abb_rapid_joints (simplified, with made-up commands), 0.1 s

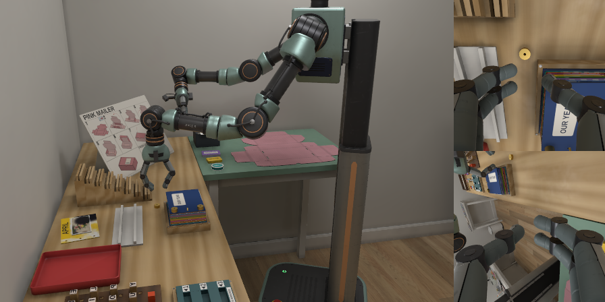R joints 50 -8 39 45 -103 79, 577 15 215, -31 71 -63, 25 -58 -78, 10, tips 0 -14 146, 12 13 146, -12 13 146. L joints 23 23 73 22 -97 17, 529 410 90, 0 -1 -100, -92 -40 0, 28, tips 0 23 145, 12 -22 146, -12 -22 147. Torso joints 824. Base. Camera -32 1619 668, 24 -91 -33, -97 -25 -1
T_ROB_R: MoveAbsJ [50.5,-8.3,39.2,44.5,-103.3,79.0], v10, fine, tool0;
T_ROB_R: g_MoveTo 10.4;
T_ROB_R: Set_thumb [0.0,-14.4,145.7];
T_ROB_R: Set_index [11.5,13.3,146.2];
T_ROB_R: Set_middle [-11.5,12.9,146.2];
T_ROB_L: MoveAbsJ [23.0,23.1,73.2,21.7,-97.2,17.0], v10, fine, tool0;
T_ROB_L: g_MoveTo 27.8;
T_ROB_L: Set_thumb [0.0,23.0,145.4];
T_ROB_L: Set_index [11.5,-22.0,146.5];
T_ROB_L: Set_middle [-11.5,-21.8,146.6];
Set_torso [823.8];
Set_base [0.0,0.0,0.0];

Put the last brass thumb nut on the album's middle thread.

T_ROB_R: MoveAbsJ [50.4,-8.3,39.3,44.5,-103.3,79.1], v10, fine, tool0;
T_ROB_R: g_MoveTo 10.0;
T_ROB_R: Set_thumb [0.0,-14.4,145.8];
T_ROB_R: Set_index [11.5,13.0,146.1];
T_ROB_R: Set_middle [-11.5,12.7,146.2];
T_ROB_L: MoveAbsJ [24.4,19.7,66.8,17.9,-92.2,28.9], v300, fine, tool0;
T_ROB_L: g_MoveTo 27.7;
T_ROB_L: Set_thumb [0.0,23.1,145.4];
T_ROB_L: Set_index [11.5,-21.5,146.4];
T_ROB_L: Set_middle [-11.5,-21.9,146.6];
Set_base [0.0,-0.2,0.0];
